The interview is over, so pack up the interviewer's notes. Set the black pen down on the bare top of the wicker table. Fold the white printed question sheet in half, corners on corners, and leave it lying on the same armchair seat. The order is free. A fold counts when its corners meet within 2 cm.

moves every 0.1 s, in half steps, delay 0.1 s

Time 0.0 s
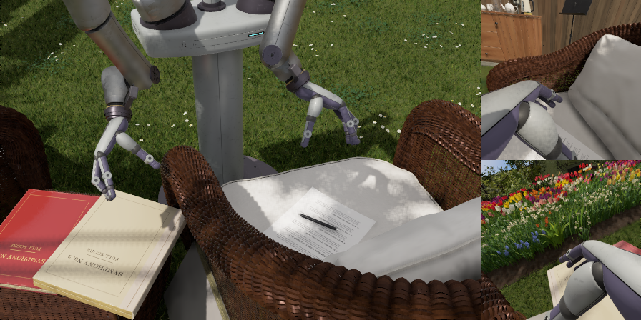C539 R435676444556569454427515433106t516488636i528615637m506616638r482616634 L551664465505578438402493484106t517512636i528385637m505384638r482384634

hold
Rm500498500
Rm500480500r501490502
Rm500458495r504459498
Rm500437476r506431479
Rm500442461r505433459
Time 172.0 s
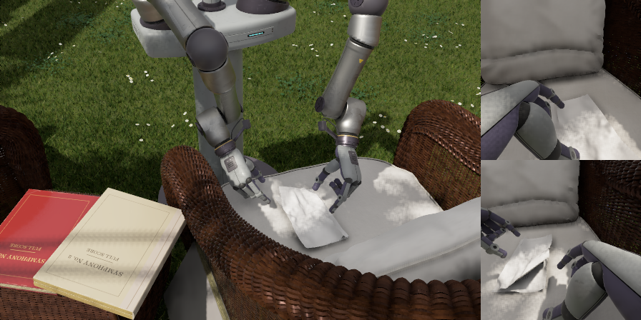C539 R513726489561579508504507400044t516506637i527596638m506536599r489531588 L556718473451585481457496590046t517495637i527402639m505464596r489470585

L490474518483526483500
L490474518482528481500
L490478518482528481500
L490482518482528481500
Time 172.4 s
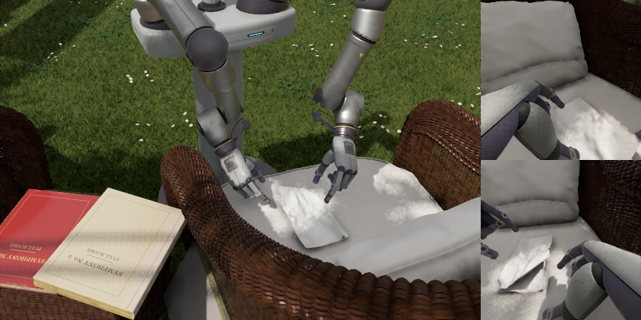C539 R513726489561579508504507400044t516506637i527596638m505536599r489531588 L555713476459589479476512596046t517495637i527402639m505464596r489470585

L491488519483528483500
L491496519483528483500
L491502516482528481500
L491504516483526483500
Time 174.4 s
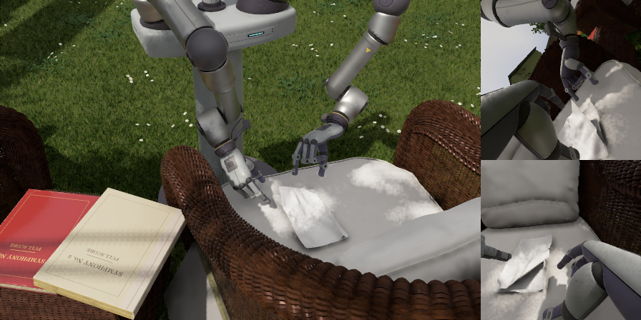C539 R513726489561579508504507400044t516506637i527596638m505536599r489531588 L547713494487582445584539538046t517495637i527402639m505464596r489470585

L493504518484526481500
L494506516484528481500
L494510513483526483500
L493518508485524484500
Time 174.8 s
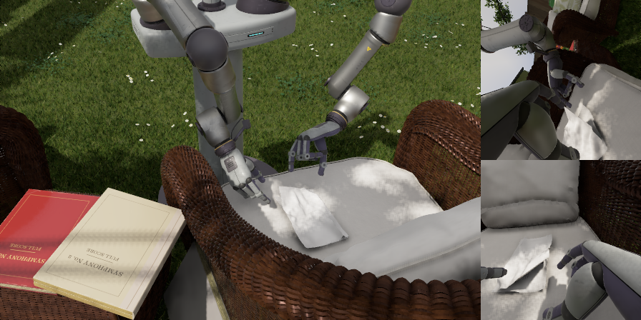C539 R513726489561579508504507400044t516506637i527596638m506536599r489531588 L546714497486577437594529515046t517495637i527402639m506464596r489470585

L492526501488522484500
L491532495488520487500
L494534492489518488500
L494534492491516489500
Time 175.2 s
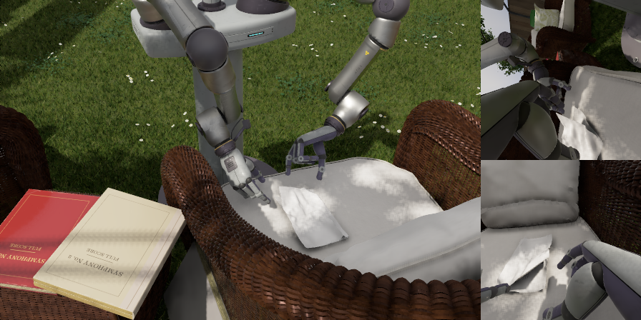C539 R513726489561579508504507400044t516506637i527596638m505536599r489531588 L544718498484572432598519498046t517495637i527402639m506464596r489470585

L492532491491516489500
L494526492492512491500
L497518495495508493500
L498510499497504497500
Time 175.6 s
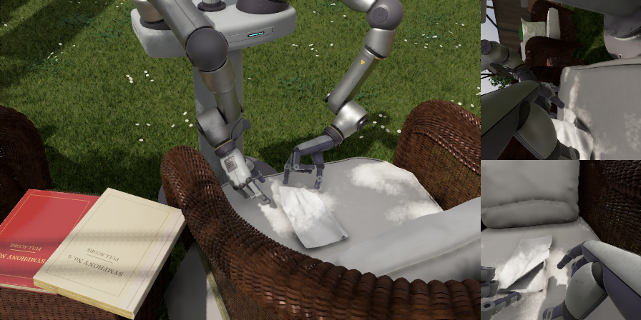C539 R513726489561579508504507400044t516506637i527596638m505536599r489531588 L542725496481568429598510483046t517495637i527402639m505464596r489470585

hold
hold
hold
hold
hold
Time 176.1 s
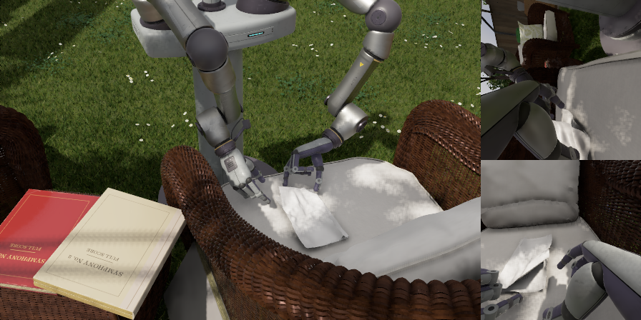C539 R513726489561579508504507400044t516506637i527596638m506536599r489531588 L542726495481567428598508481046t517495637i527402639m506464596r489470585

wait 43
R500490500 L504500490
R502476501 L506500481
R502460501 L507502474500500497500
R503450503 L508502467
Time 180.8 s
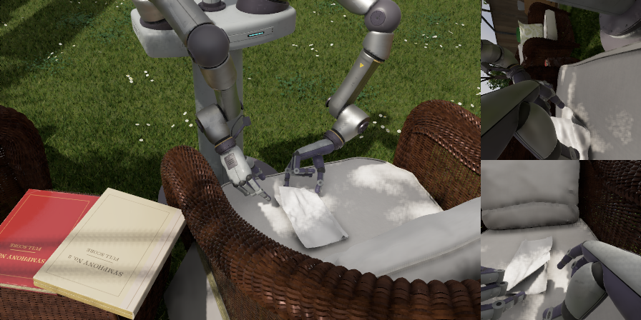C539 R513724489561579508504507400044t516506637i527596638m506536599r489531588 L543726493481567428598508481046t517495637i527402639m506464596r489470585

R515448507 L509502465
R526456512 L509502468
R538474514 L506502481500500503500
R544490514 L504500493500500506500
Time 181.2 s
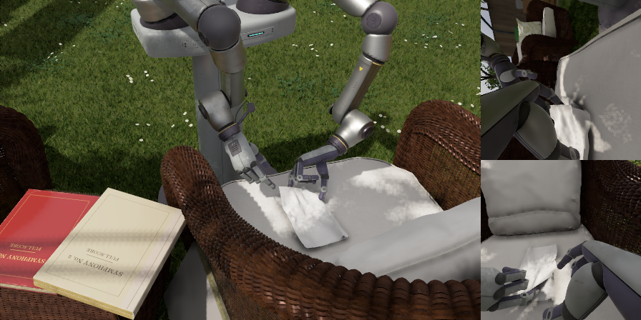C539 R516713491561579508503507400044t516506637i527596638m506536599r489531588 L545727486481567428598507481046t517495637i527402639m506464596r489470585

R538500511 L503500500502500507500
R528500508 L501502498502500507500
R513500506 L501502498502498507500
L502502501502498507500
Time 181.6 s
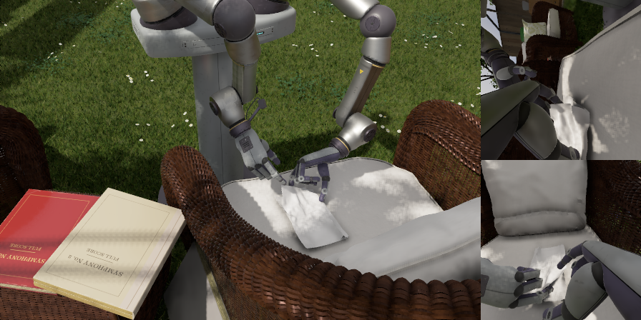C539 R523712493561579508503507400044t516506637i527596638m506536599r489531588 L545727485478567429597512481046t517495637i527402639m506464596r489470585

L502502501501500508500
L500502500501500508500
L500502500502500507500
L503500500502500507500
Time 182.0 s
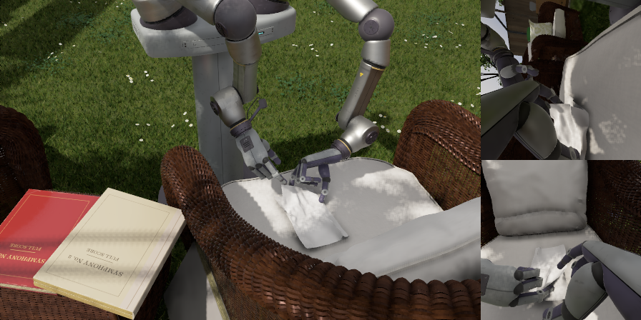C539 R524712494561579508503507400044t516506637i527596638m506536599r489531588 L545728486474567430597519482046t517495637i527402639m505464596r489470585

L503502500502500507500
L500502500502500507500
L500502500500500506500
L502500501500500506500
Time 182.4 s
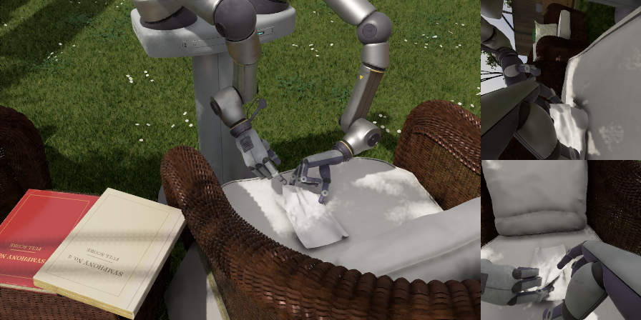C539 R524712494561579508504507400044t516506637i527596638m506536599r489531588 L545728486471567431596523482046t516495637i527402639m506464596r489470585

hold
hold
hold
R507506501
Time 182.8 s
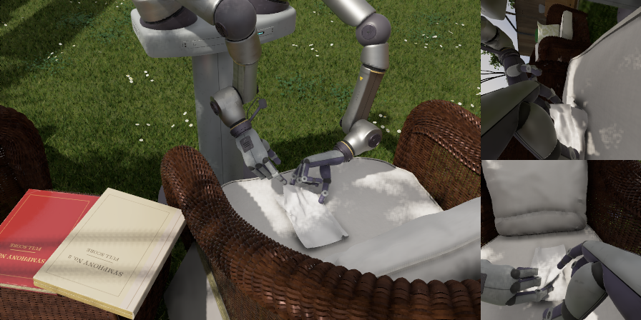C539 R524712494561579508504507400044t516506637i527596638m505536599r489531588 L545728486470566431595525482046t516495637i527402639m506464596r489470585

R513512501
R513518501
R507520501
R497522503
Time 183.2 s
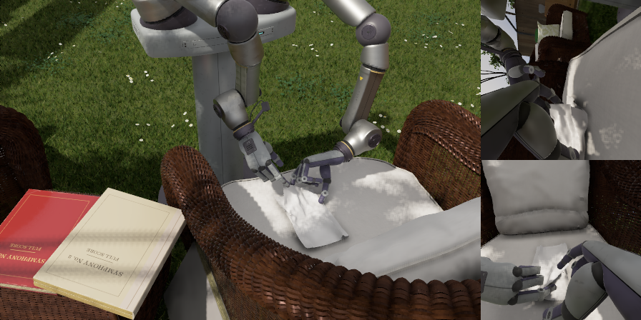C539 R526715494561579508504507400044t516506637i527596638m505536599r489531588 L545728486470566431595525482046t516495637i527402639m505464596r489470585

R488520505
R485518505
R486518507
R488518505
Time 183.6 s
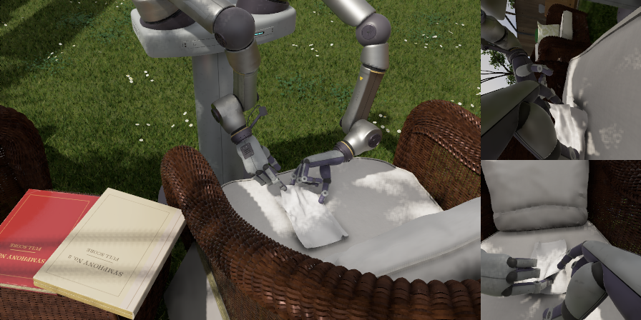C539 R524719495561579508504507400044t516506637i527596638m506536599r489531588 L545728486470566431595525482046t516495637i527402639m505464596r489470585

R489518504
R493516502
R494514500
R496508502
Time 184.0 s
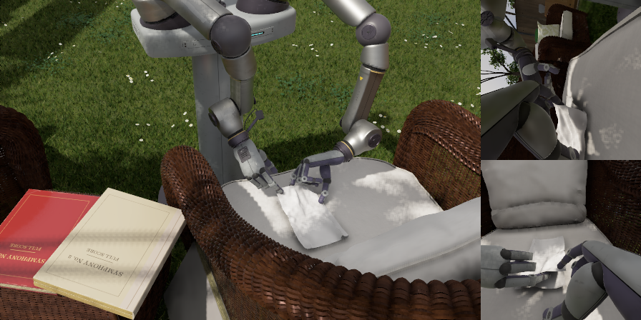C539 R522723495561579508504507400044t516506637i527596638m506536599r489531588 L545728486470566431595525482046t516495637i527402639m505464596r489470585

hold
R500500500
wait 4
R499508502
R499518502
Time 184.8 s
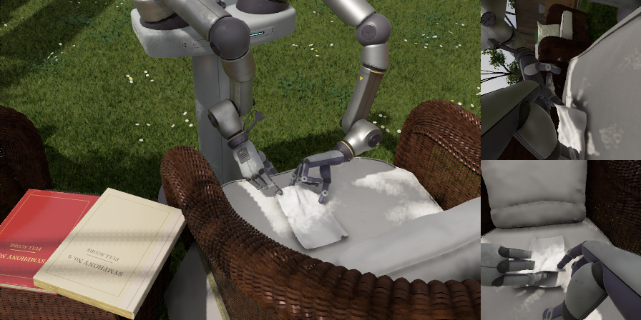C539 R521724496561579508504507400044t516506637i527596638m505536599r489531588 L545728486470566431595525482046t516495637i527402639m506464596r489470585

R500522503
R500522503
R502520501
R503518500
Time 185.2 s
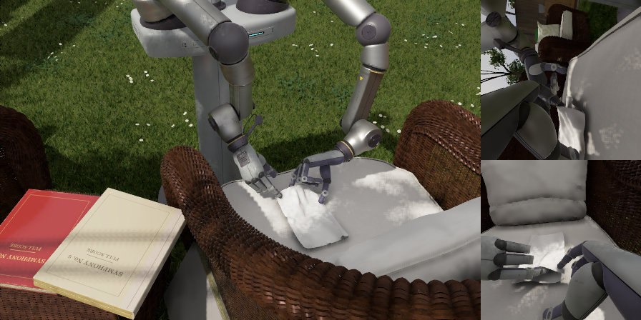C539 R521727496561579508504507400044t516506637i527596638m506536599r489531588 L545728486470566431595525482046t516495637i527402639m505464596r489470585

R503514500
R503512500
hold
hold
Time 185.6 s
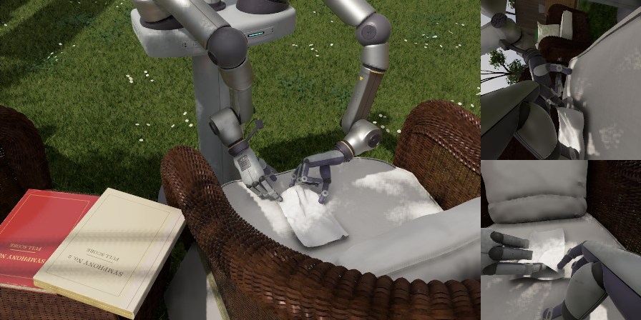C539 R522731496561579508504507400044t516506637i527596638m506536599r489531588 L545728486470566431595525482046t516495637i527402639m506464596r489470585

hold
R498492499
R498484499
R498476499
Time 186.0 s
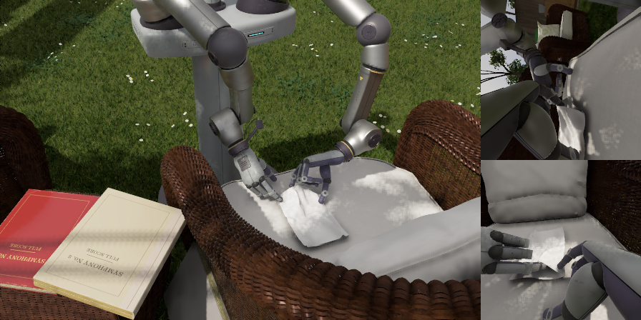C539 R522731496561579508504507400044t516506637i527596638m506536599r489531588 L545728486470566431595525482046t516495637i527402639m506464596r489470585

R497472497
R498472496
R500472497
R500476500
